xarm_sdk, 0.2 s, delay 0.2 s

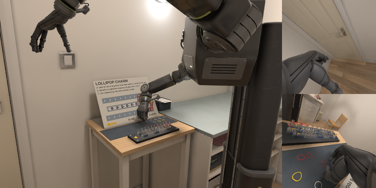R 297 -455 27, -7 2 -100, 28 96 1, 6, tips 15 26 90, 15 53 92, 6 37 62, -8 34 56, -18 33 50. L 568 70 461, 0 0 -100, -100 0 0, 81, tips 13 10 103, 18 -89 104, 3 -89 105, -11 -90 102, -24 -88 86. Base. Camera 238 682 466, 7 -97 -23, -100 -8 1
right.set_servo_cartesian([296.6, -455.1, 27.1, 179.7, -4.1, 163.8])
right.set_gripper_position(62)
right.move_thumb(14.5, 26.2, 90.4)
right.move_index(14.8, 52.6, 91.7)
right.move_middle(5.6, 36.6, 62.4)
right.move_ring(-8.2, 34.2, 55.9)
right.move_little(-18.1, 32.5, 49.8)
left.set_servo_cartesian([568.4, 70.3, 460.7, 179.9, 0.1, -90.0])
left.set_gripper_position(850)
left.move_thumb(12.6, 10.3, 103.3)
left.move_index(17.7, -89.0, 104.3)
left.move_middle(3.3, -89.5, 105.3)
left.move_ring(-10.5, -90.1, 102.1)
left.move_little(-23.6, -87.9, 85.7)
base.move(0.0, 0.0, 0.0)

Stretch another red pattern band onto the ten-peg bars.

right.set_servo_cartesian([295.8, -453.6, 19.5, 179.9, -4.1, 163.8])
right.set_gripper_position(15)
right.move_thumb(14.6, 29.2, 90.4)
right.move_index(14.8, 48.6, 91.7)
right.move_middle(5.6, 36.7, 62.5)
right.move_ring(-8.2, 34.3, 56.0)
right.move_little(-17.9, 32.5, 49.8)
left.set_servo_cartesian([568.6, 70.4, 460.6, 179.9, 0.1, -90.0])
base.move(-0.1, 0.0, 0.0)
